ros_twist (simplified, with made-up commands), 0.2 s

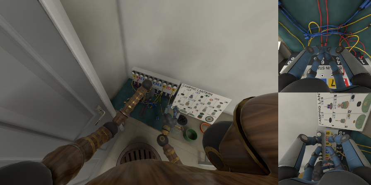R 405 -364 215, 80 -59 0, 42 57 -71, 36, tips 0 -28 179, 28 0 179, 0 28 179, -27 0 179. L 615 -207 126, 23 -16 -96, -12 97 -19, 7, tips 0 14 179, 13 0 179, 0 -13 179, -13 0 179. Base. Head -10 54. Camera 105 -15 945, 57 -10 -81, -18 -98 0

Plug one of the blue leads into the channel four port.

right_twist: {linear: {x: 0.000, y: 0.000, z: 0.000}, angular: {x: 0.00, y: 0.00, z: 0.00}}
right_gripper: {position: 0.036}
right_thumb: {thumb_x: 0.000, thumb_y: 0.000, thumb_z: 0.000}
right_index: {index_x: 0.000, index_y: 0.000, index_z: 0.000}
right_middle: {middle_x: 0.000, middle_y: 0.000, middle_z: 0.000}
right_ring: {ring_x: 0.000, ring_y: 0.000, ring_z: 0.000}
left_twist: {linear: {x: 0.013, y: -0.141, z: -0.165}, angular: {x: 0.15, y: 0.19, z: 0.00}}
left_gripper: {position: 0.000}
left_thumb: {thumb_x: 0.000, thumb_y: -0.023, thumb_z: 0.001}
left_index: {index_x: -0.020, index_y: 0.000, index_z: 0.003}
left_middle: {middle_x: -0.001, middle_y: 0.019, middle_z: 0.003}
left_ring: {ring_x: 0.021, ring_y: 0.000, ring_z: 0.002}
cmd_vel: {linear: {x: 0.000, y: 0.000}, angular: {z: 0.00}}
head: {pan: 0.00, tilt: 0.00}
